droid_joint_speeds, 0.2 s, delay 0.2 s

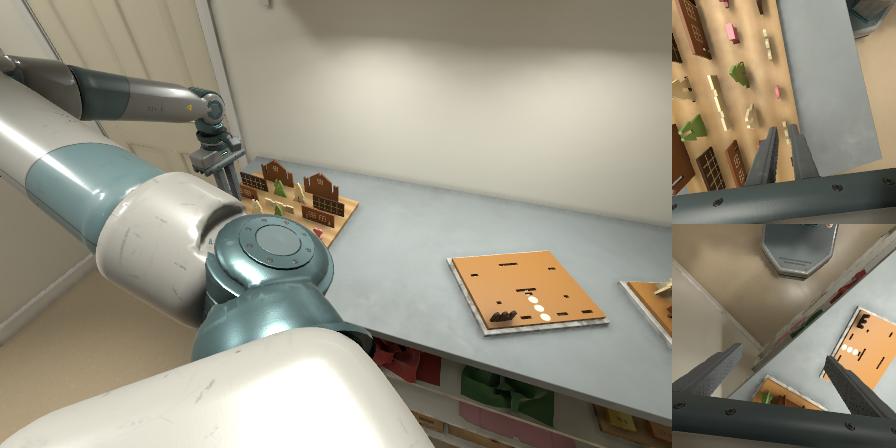R joints 104 17 -84 89 -77 100 -106, 600 -24 300, 0 0 -100, 0 100 0, 128. L joints 68 138 -94 105 -78 68 -87, 31 762 121, 0 -1 -100, -77 -63 1, 18. Torso joints 754. Base. Head 69 43. Camera 82 80 604, 26 68 -68, 93 -36 0

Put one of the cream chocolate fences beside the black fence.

[0.00, 0.00, 0.00, 0.00, 0.00, 0.00, 0.00, 0.00, 0.00, 0.00, -0.01, -0.01, 0.00, -0.01, -0.01, 0.86, 0.000, 0.000, 0.000, 0.00, 0.00, 0.00]
